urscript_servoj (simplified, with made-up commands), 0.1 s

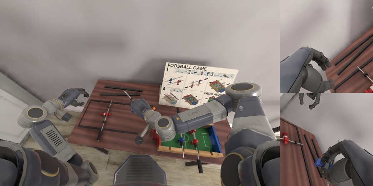R joints 31 72 -125 124 -13 -64 82, 388 22 178, 45 14 -88, 62 67 42, 10, tips 15 36 124, 25 59 125, 7 63 124, -10 40 59, -21 38 54. L joints 50 7 -7 116 50 -85 -47, 440 319 201, 37 -12 -92, -88 27 -39, 29, tips 14 -25 124, 24 -69 126, 7 -68 125, -10 -40 66, -22 -39 60. Torso joints 649. Base. Head 0 53. Camera 107 0 702, 60 0 -80, 0 -100 0
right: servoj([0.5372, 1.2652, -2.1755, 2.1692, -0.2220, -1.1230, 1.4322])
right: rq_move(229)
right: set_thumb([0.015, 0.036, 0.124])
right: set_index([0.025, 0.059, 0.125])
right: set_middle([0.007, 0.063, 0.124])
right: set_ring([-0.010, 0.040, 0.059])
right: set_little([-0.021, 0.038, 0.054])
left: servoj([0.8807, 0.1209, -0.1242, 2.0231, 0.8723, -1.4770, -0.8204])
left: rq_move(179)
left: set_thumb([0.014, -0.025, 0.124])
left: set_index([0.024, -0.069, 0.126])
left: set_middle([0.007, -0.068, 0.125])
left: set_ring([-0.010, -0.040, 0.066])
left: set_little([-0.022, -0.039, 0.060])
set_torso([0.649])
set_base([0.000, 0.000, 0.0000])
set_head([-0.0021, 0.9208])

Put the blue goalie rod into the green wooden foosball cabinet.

right: servoj([0.6589, 1.3793, -2.2525, 2.2322, -0.3064, -0.9600, 1.4046])
right: rq_move(255)
right: set_thumb([0.019, 0.068, 0.108])
right: set_index([0.021, 0.041, 0.117])
right: set_middle([0.006, 0.048, 0.118])
right: set_little([-0.020, 0.038, 0.054])
left: rq_move(178)
left: set_thumb([0.015, -0.024, 0.124])
left: set_middle([0.007, -0.067, 0.125])
left: set_little([-0.021, -0.039, 0.060])
set_base([0.000, 0.000, -0.0001])
